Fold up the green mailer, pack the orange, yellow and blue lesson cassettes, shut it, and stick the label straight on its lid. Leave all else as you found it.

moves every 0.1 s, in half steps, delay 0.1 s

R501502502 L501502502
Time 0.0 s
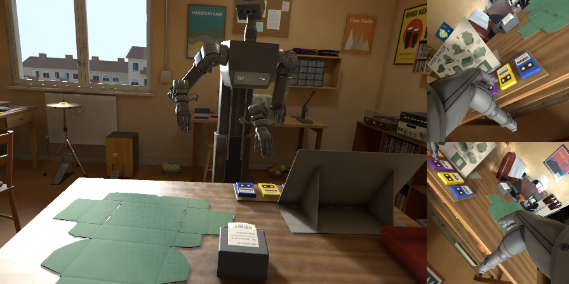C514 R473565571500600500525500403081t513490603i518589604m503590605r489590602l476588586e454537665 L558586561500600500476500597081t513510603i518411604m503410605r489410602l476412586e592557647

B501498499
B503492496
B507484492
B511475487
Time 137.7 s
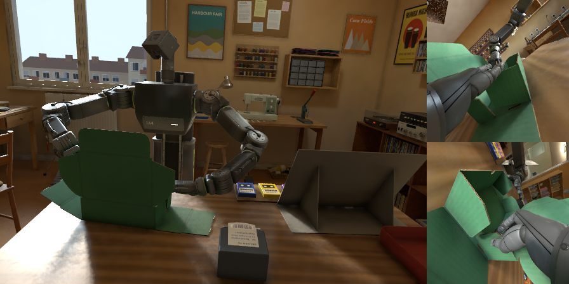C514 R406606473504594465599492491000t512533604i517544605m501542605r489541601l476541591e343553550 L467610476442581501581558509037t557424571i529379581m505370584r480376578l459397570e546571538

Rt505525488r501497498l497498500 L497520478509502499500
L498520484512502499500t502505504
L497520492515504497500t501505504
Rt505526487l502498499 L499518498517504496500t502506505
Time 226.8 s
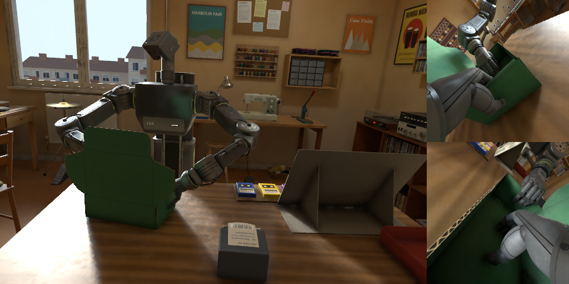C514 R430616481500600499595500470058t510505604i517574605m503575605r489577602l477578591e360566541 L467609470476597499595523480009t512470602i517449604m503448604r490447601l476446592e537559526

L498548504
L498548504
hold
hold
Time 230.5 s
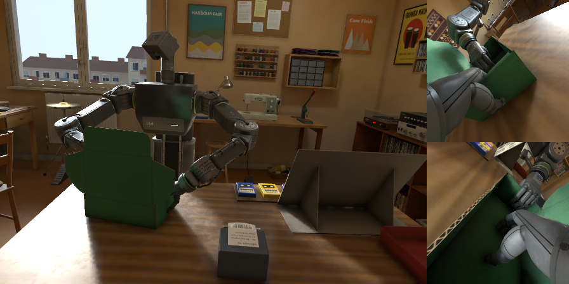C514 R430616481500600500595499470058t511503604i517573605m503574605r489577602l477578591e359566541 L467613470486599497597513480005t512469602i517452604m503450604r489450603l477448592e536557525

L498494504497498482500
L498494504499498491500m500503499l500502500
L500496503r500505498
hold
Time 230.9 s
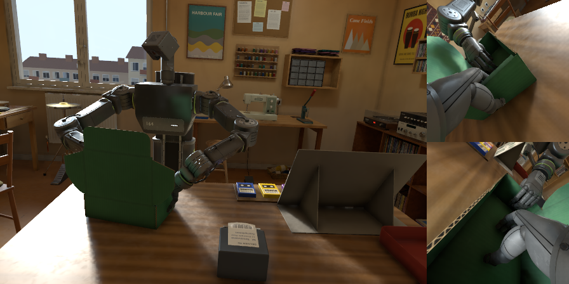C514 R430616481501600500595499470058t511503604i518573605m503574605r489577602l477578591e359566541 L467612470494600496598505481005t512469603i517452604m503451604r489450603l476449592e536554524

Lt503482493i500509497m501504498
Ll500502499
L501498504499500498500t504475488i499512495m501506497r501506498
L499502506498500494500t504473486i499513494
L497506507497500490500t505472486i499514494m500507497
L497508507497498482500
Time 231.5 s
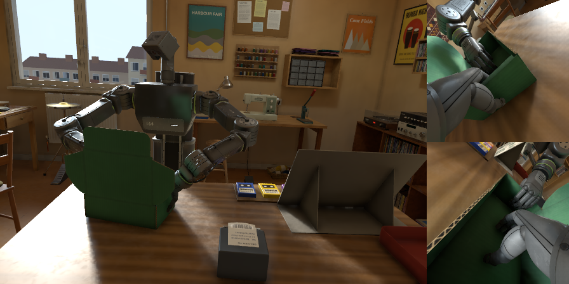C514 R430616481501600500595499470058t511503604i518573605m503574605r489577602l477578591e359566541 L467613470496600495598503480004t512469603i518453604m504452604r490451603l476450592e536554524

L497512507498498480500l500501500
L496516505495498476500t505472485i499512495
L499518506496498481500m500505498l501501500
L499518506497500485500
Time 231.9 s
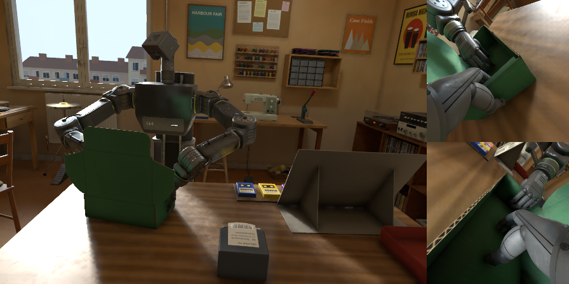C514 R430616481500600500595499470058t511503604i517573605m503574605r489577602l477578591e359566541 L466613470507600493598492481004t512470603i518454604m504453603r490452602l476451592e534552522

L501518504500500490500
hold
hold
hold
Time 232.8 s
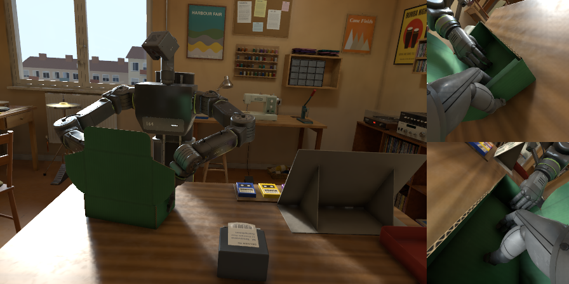C514 R430614481500600500595500470059t512504604i517575606m503575605r489577602l477578591e359565541 L466613470512599492597487481005t512470603i517454604m504452604r489452602l477451591e533550521

R494368512500504500500 L532506507r500502499
R480370524501510502500 L552506507t504478490
R463380538501518502500e447444523 L567506508t504479491
R443398558501526502500e427450545 L576506510t504480491i499509497
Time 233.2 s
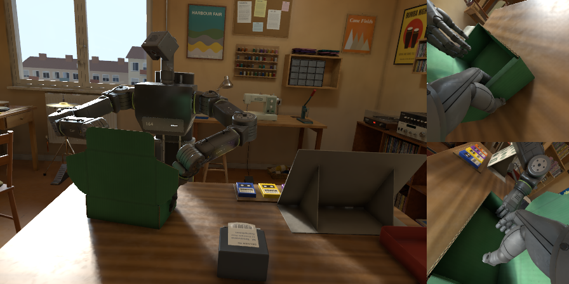C514 R428590483500600500594500466060t513503604i517575606m503576605r489577602l477578591e353553541 L471613471512599492597487481005t512469603i518452604m504451604r489451602l477451591e537549523

R425416571500534500500e415454563 L579506510
R414432583500538500500 L576506510
R411440586502540499500 L570506509
R414448583503540500500 L561506506t502481492i500511496m500504498r500501500
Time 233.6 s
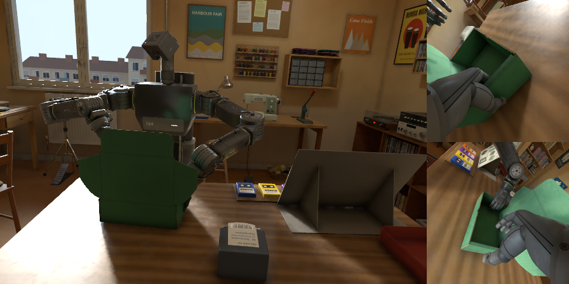C514 R418577492500600499587499451060t513503604i517575606m503576605r489577602l477578591e342547549 L481613472512599492597487481005t513468603i517451605m504451604r489452602l477451591e543549527

R423454575503536500500 L549506507
R448470552503524500500 L532506504
R474484529503512500500 L520508503
hold
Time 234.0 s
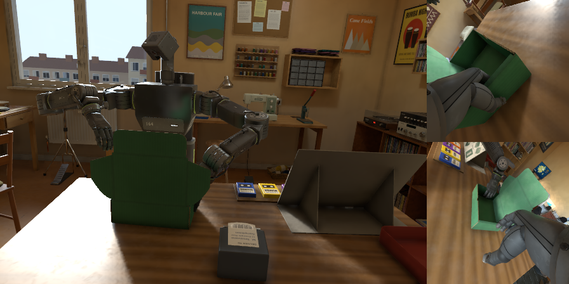C514 R404569505500600499575499434060t513503604i517575606m503576605r489577602l477578591e329542565 L489612472512599493597487482004t513468603i518451605m503452604r489453602l477451591e547549530

hold
L507506503t500481492
hold
hold
hold
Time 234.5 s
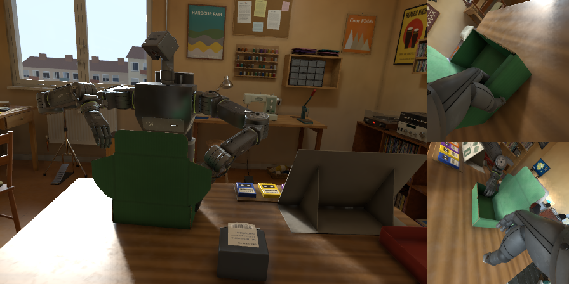C514 R403568506500600500574500433060t513503604i517575606m503576605r489577602l477578591e329542565 L490613472512599493597487482004t513468604i518451605m503452604r489452602l477451591e547549530

R503502500
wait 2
L507508503499502498500
L507508503499506498500
L507506500500512500500
L507506500500516500500
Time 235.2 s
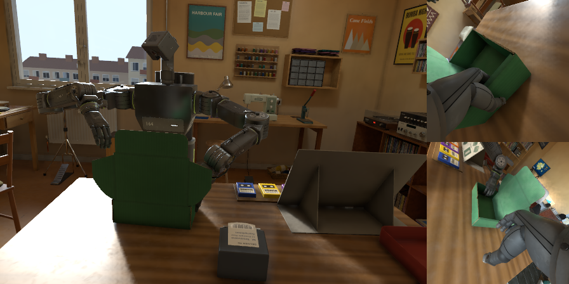C514 R403568506500600500574500433060t513503604i517575606m503576605r489577602l477578591e329542565 L490613472512599492597487479004t513468604i518451605m503452604r489453602l477451591e547549530

L509506499500520500500t499481491r501503499
L510506500500520500500
L508506501499520498500
L507506500499516498500
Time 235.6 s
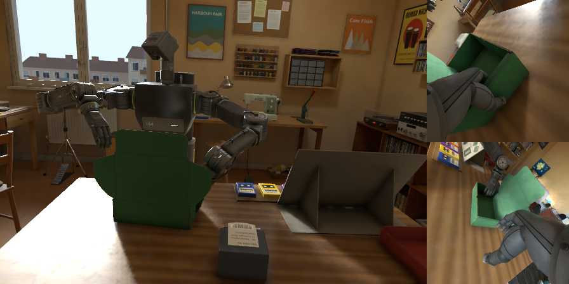C514 R403568506500600500574500433060t513503604i517575606m503576605r489577602l477578591e329542565 L491613472511599491594487469004t513468603i518450605m503452604r490454602l477451591e546550529

hold
Li499513495
L507506503502502499500
hold
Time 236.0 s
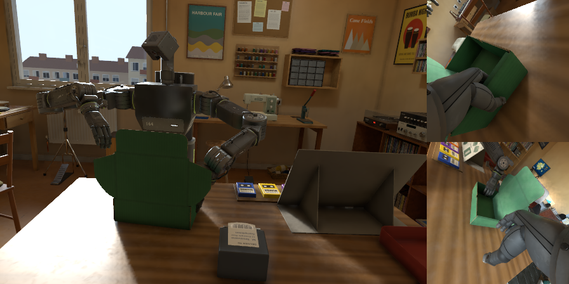C514 R403568506500600500574500433060t513503604i517575606m503576605r489577602l477578591e329542565 L491613471510599490593487465004t513468603i517450605m503452604r490455601l477451591e545550528

hold
L504506502
Lt498490496i500507498m500502499r499500500
L504504502t500499500i500501500m500501500r500500501
L504490502501494502500t500501500i500499500m500499500r500499500l500499500e491492494
L506466501505480507500t500501500i500498500m500498500r501498500l500498500e502484499
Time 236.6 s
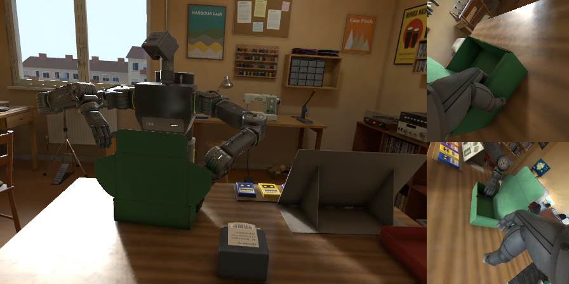C514 R403568506500600500574500433060t513503604i517575606m503576605r489577602l477578591e329542565 L491612471511599491593487465007t514470604i516449605m503452604r490454602l477451591e545550528

L505438504507468513500t500499500i500500499m500499500r500499499l500499500e516476508
L505412507508460514500t500500499i500499500m500499500r500499500l500499500e524470513
L504396509509460516500t500506499i500495500m500495500r500493500l500494500e526466516
L504388512509462513500t499514500i500489501m500488501r500487500l499487500e524464517
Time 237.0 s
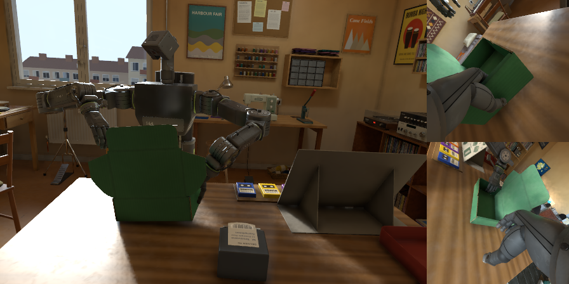C514 R403568506500600500574500433060t513503604i517575606m503576605r489577602l477578591e329542566 L491602472506600495598493481009t513471604i516448605m503450604r490452602l477450591e549546530

L504406512508472511500t499520500i501484500m500487501r500480499l499486501e515470511
L501440509t499520501i501482500m500485501r500482500l498481500
Lt500516501i501485500m500484501r500483500l500485499
L502494503501498502500m500487500l501490499
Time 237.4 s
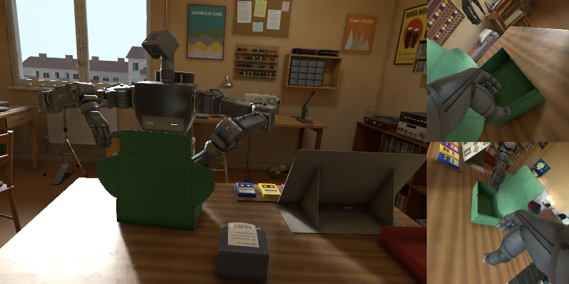C514 R403568506500600500574500433060t513503604i517575606m503576605r489577602l477578591e329541566 L491587473500600500600500496052t512493604i517427605m503431605r490429602l476427592e554540534

hold
Ll501499500
R500498503500502500500t500498500i500503500m500503500r500502500l500502499 L508500504t500503500i500497500m500497500r500497500l500496499
R478494501500510500500 L534494520t500508500i500492500m500492500r500492500l500493497
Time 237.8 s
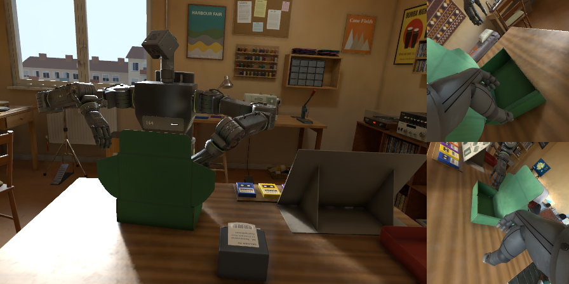C514 R403569506500600500574500433060t513503604i517575606m503576605r489577602l477578591e329541566 L491587473500600500600500497062t513498605i517424606m503423605r490423602l477423591e554540534

R449486497500520500500t500498500 L566486537t500509499i500491500m500491500l499491496
R423478496498530501500t500495500i500504500m500504500r500504500l499505498 L594478556r500493500l499494497
R406474496498538501500t500497500i500502500m500502500r500502500l499504498 L608476565l499497498
R397472493500540503500t500494500i500506500m500506500r500506500l499506497 L614482571500498500500t500501500
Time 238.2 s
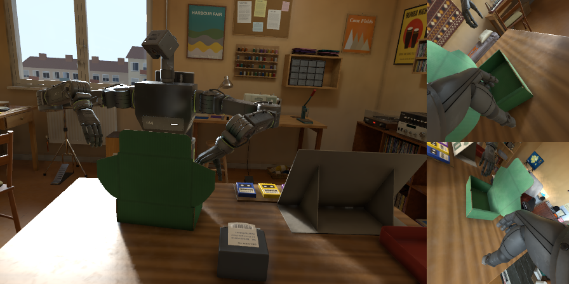C514 R394566505500600500566500425068t513499604i517580606m503580605r489580602l477579590e327540571 L502585479500600500600500497080t513507604i517414605m503415605r490414602l477415588e560540540

R394472492501542502500t500498500i500502500m500502500r500503500l500503499 L614490574502496499500
R397472490500540500500t500494499i500506499m500507500r500507500l500506497 L613496576502494499500l500499500
R403474491500538500500t500498500i500502500m500503500r500503500 L613500579503494500500
R415478494500534500500t500494499i500506499m500506500r500506500l500505497 L612502582501494502500
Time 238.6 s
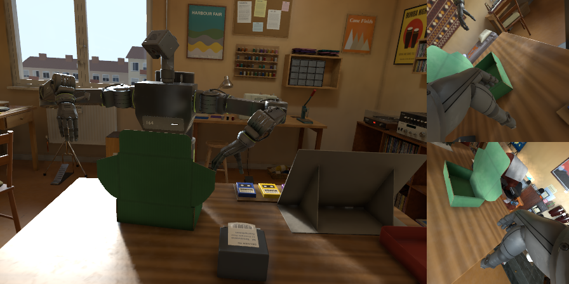C514 R374561503501600500544500410080t513493604i518586605m503586605r489587603l477585588e322537583 L522583492500600499600500500081t512507604i517414605m503414605r490413602l476414587e572538560

R430482496500528503500 L611504583501494502500
R457488499500518503500 L612504582500494500500
R480494500 L612504582502494499500
L612504582502494499500
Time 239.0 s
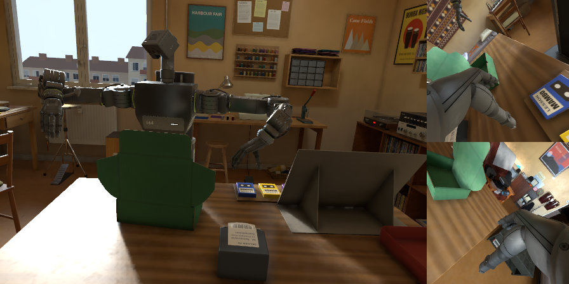C514 R365559502500600500532500405081t513489603i517588605m503589605r489591602l477588586e321537587 L541583506500600499600500503081t512507604i517414605m503414605r490413602l476414587e577536578

L612506582502492499500
L612506582502492499500e501472570
L610506581500492500500e499458560
L609504580e495446548
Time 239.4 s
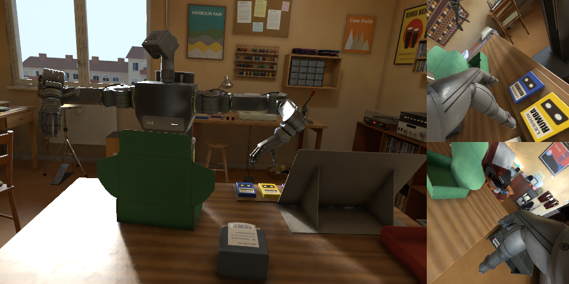C514 R364559502500600500532500405081t513489603i517588605m503590605r489591602l477588586e321536586 L559584519500600499600500508081t512507604i517414605m503414605r490413602l476414587e578531592

L601502573502494499500e492440533
L572502552502496499500e493458517
Le497480502
L514502510
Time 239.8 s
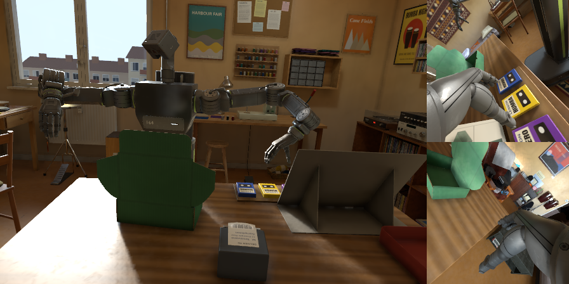C514 R364559502500600500532500405081t513489603i517588605m503590605r489591602l477588586e321536586 L571584528500600500599500510081t512507604i517414605m503414605r490413602l476414587e577524597

hold
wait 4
L503504500
hold
hold
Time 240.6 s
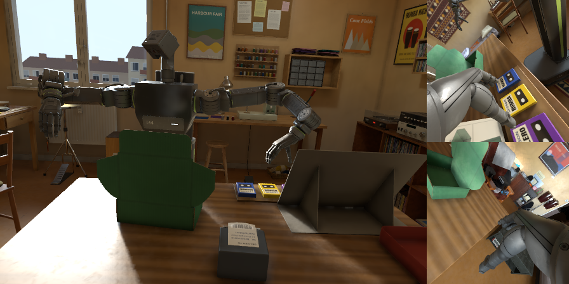C514 R364559502500600500532500405081t513489603i517588605m503590605r489591602l477588586e322536586 L572584529500600500599500510081t512507604i517414605m503414605r490413602l476414587e577523598

hold
hold
L502502503 B499508499
B497521497
B495536495
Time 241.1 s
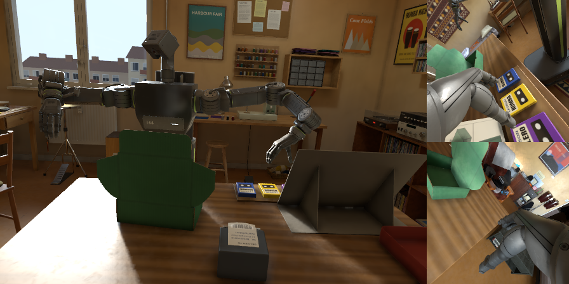C514 R366559502500600500532500405081t513489603i517588605m503590605r489591602l477588586e325536587 L574583528501600500599499510081t512507604i517414605m503414605r490413602l476414587e580523598

B493548494
R505496511 B492557493
B492558494
B492557495
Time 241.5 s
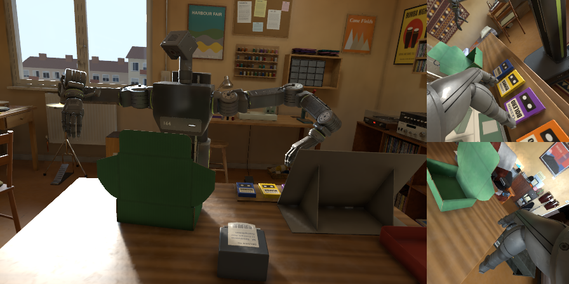C514 R389557506499600499530500405081t513489603i517588605m503590605r489591602l477588586e346536592 L598584528499600499600501508081t512507604i517414605m503414605r490413602l476414587e602522597

B493550495
B495539495
B497525497
hold
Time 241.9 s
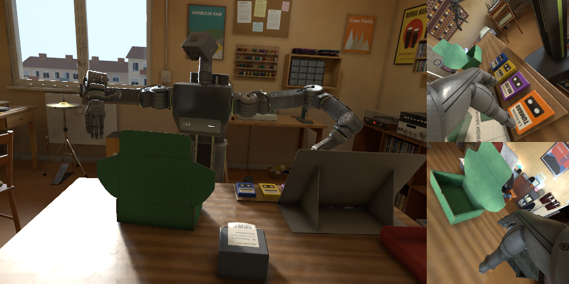C514 R404558505499600500529501404081t513489603i517588605m503590605r489591602l477588586e363536594 L613585525500600500600500507081t512507604i517414605m503414605r490413602l476414587e619522595

hold
hold
hold
hold
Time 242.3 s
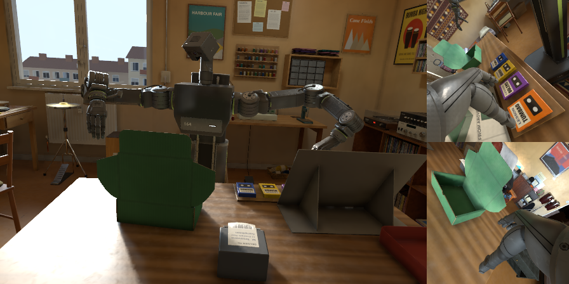C514 R403559506500600500529500404081t513489603i517588605m503590605r489591602l477588586e363536593 L612584525500600500600500507081t512507604i517414605m503414605r490413602l476414587e619522595

hold
hold
hold
hold
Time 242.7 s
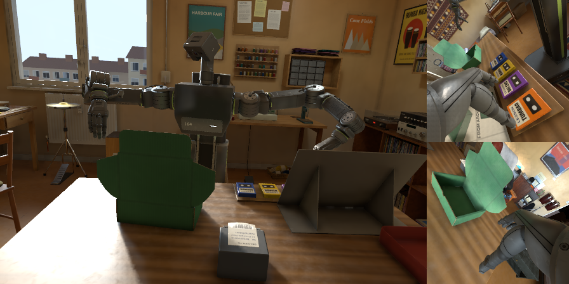C514 R404558506499600500529500404081t513489603i517588605m503590605r489591602l477588586e363536593 L612584525500600500600500507081t512507604i517414605m503414605r490413602l476414587e619522595

hold
hold
hold
L498506504
L499538508500502500500
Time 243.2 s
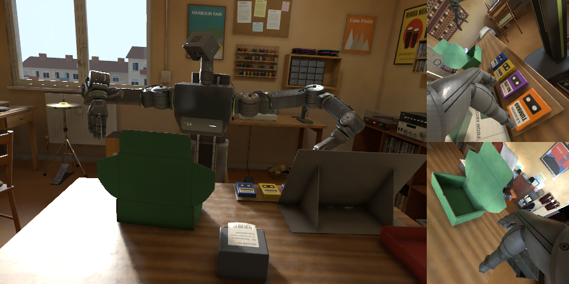C514 R404558506499600500529500404081t513489603i517588605m503590605r489591602l477588586e363536593 L612584525500600500600500507081t512507604i517414605m503414605r490413602l476414587e619522595

L501576512
L502604513500504500500
L502612513
L500602510
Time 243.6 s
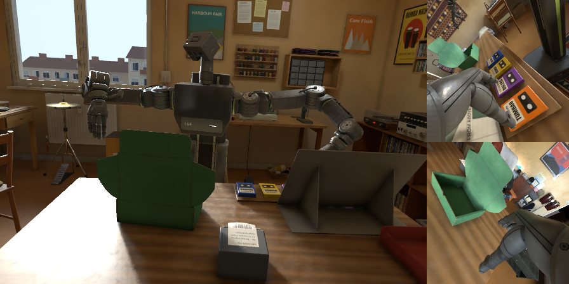C514 R404558506499600500529500404081t513489603i517588605m503590605r489591602l477588586e363536593 L613594526499600500600501506081t512507604i517414605m503414605r490413602l476414587e619524593

L499586508499502498500
L499568506
L498552504
L497532502
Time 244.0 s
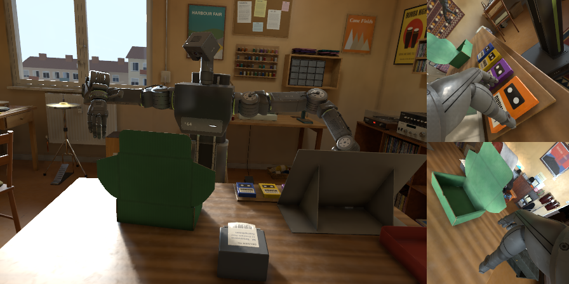C514 R404558506499600500529500404081t513489603i517588605m503590605r489591602l477588586e363536593 L613609527500600500600500505081t512507604i517414605m503414605r490413602l476414587e620528588

hold
hold
Lt500497500i500501500m500503500r500503500l500502501
Lt500495500i500503500m500505500r500505500l500504502
